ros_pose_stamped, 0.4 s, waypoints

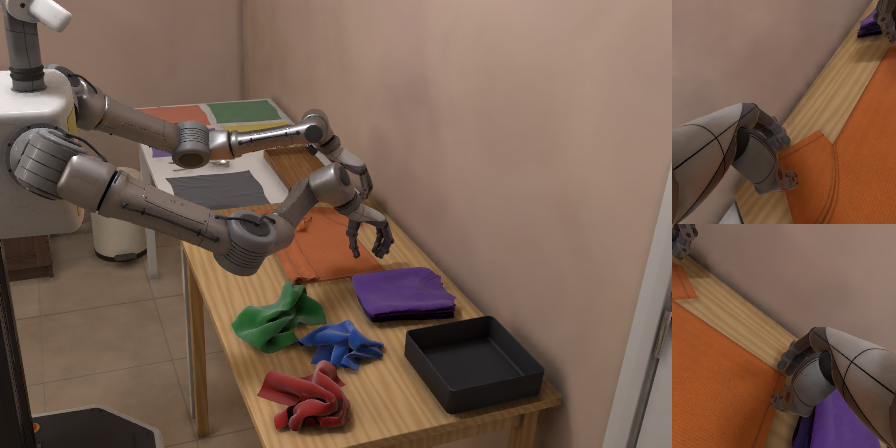R 790 -45 834, -1 0 -100, 100 6 -1, 36, tips 14 25 134, 25 77 135, 7 77 135, -11 77 131. L 846 260 840, 0 0 -100, -92 40 0, 43, tips 14 -21 134, 25 -80 135, 7 -80 136, -12 -81 131. Base. Camera 180 -1642 1747, 28 85 -44, 95 -30 4
right_pose: {position: {x: 0.7897, y: -0.0449, z: 0.8343}, orientation: {x: -0.685, y: -0.728, z: 0.004, w: 0.001}}
right_gripper: {position: 0.0359}
right_thumb: {thumb_x: 0.0143, thumb_y: 0.0249, thumb_z: 0.1342}
right_index: {index_x: 0.0251, index_y: 0.0769, index_z: 0.1353}
right_middle: {middle_x: 0.0067, middle_y: 0.0769, middle_z: 0.1352}
right_ring: {ring_x: -0.0115, ring_y: 0.0773, ring_z: 0.1314}
left_pose: {position: {x: 0.8459, y: 0.2596, z: 0.8400}, orientation: {x: 0.547, y: -0.837, z: 0.000, w: 0.000}}
left_gripper: {position: 0.0430}
left_thumb: {thumb_x: 0.0137, thumb_y: -0.0211, thumb_z: 0.1343}
left_index: {index_x: 0.0251, index_y: -0.0804, index_z: 0.1355}
left_middle: {middle_x: 0.0066, middle_y: -0.0803, middle_z: 0.1356}
left_ring: {ring_x: -0.0117, ring_y: -0.0807, ring_z: 0.1315}
base: {forward: 0.0000, left: 0.0000, turn_left: 0.000}

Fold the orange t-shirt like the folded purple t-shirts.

right_pose: {position: {x: 0.8051, y: -0.0437, z: 0.8243}, orientation: {x: -0.686, y: -0.728, z: 0.001, w: -0.002}}
right_thumb: {thumb_x: 0.0145, thumb_y: 0.0247, thumb_z: 0.1343}
right_index: {index_x: 0.0251, index_y: 0.0770, index_z: 0.1353}
right_middle: {middle_x: 0.0067, middle_y: 0.0770, middle_z: 0.1352}
right_ring: {ring_x: -0.0115, ring_y: 0.0774, ring_z: 0.1314}
left_pose: {position: {x: 0.8588, y: 0.2604, z: 0.8292}, orientation: {x: 0.529, y: -0.849, z: -0.002, w: -0.001}}
left_thumb: {thumb_x: 0.0141, thumb_y: -0.0216, thumb_z: 0.1343}
left_index: {index_x: 0.0251, index_y: -0.0805, index_z: 0.1354}
left_ring: {ring_x: -0.0117, ring_y: -0.0808, ring_z: 0.1315}
base: {forward: 0.0000, left: 0.0001, turn_left: 0.000}
